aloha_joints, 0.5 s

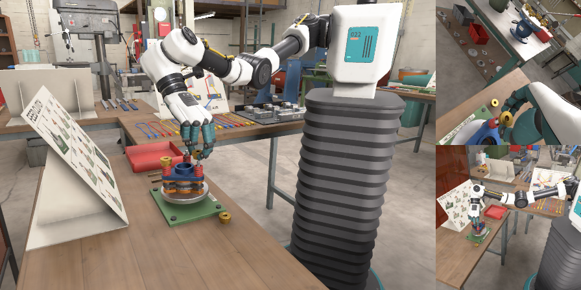R joints 62 20 46 48 -102 -74, 610 -325 146, 0 0 -100, 34 94 0, 20, tips 15 28 124, 23 63 126, 6 63 125, -10 43 56, -22 42 51. Torso joints 397. Base. Camera 1155 -40 373, -87 -37 -33, -40 92 1
[1.090, 0.349, 0.807, 0.829, -1.779, -1.296, 0.20, 0.015, 0.028, 0.124, 0.023, 0.063, 0.126, 0.006, 0.063, 0.125, -0.010, 0.043, 0.056, -0.022, 0.042, 0.051, 0.397, 0.000, 0.000, 0.000]

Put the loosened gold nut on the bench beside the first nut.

[1.093, 0.351, 0.813, 0.831, -1.789, -1.288, 0.05, 0.016, 0.047, 0.118, 0.022, 0.052, 0.122, 0.005, 0.053, 0.121, -0.011, 0.043, 0.055, -0.022, 0.042, 0.051, 0.397, 0.000, 0.000, 0.000]
